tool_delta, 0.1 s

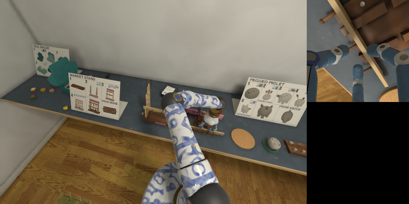R 359 783 468, -1 100 -1, 97 1 25, 32, tips 0 -24 146, 21 12 146, -20 12 146. Base. Head 2 48. Camera 1607, 0 74 67, 100 0 0

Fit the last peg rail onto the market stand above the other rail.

R501501520500500500500i500500500m501499500 B500500500
